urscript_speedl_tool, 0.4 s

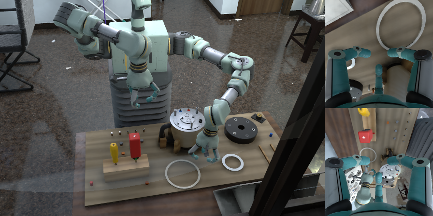R -64 690 839, 2 100 -2, 33 1 94, 43, tips 0 -30 134, 25 14 133, -25 14 133. L 198 952 794, -8 100 -3, -94 -8 -32, 42, tips 0 30 134, 25 -14 132, -25 -14 132. Base. Camera 1046, 2 65 76, 100 -3 0

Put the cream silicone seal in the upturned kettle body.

speedl(in_tool([-0.059, 0.000, 0.066, 0.01, -0.02, -0.71]), a=5) # right
rq_move(182) # right
set_thumb([0.000, -0.005, -0.005]) # right
set_index([0.009, 0.004, 0.005]) # right
set_middle([-0.009, 0.004, 0.005]) # right
speedl(in_tool([-0.001, 0.003, 0.052, 0.00, -0.01, -0.01]), a=5) # left
rq_move(181) # left
set_thumb([0.000, 0.002, -0.007]) # left
set_index([0.009, -0.006, 0.005]) # left
set_middle([-0.009, -0.006, 0.005]) # left
set_base([0.000, 0.000, 0.000])
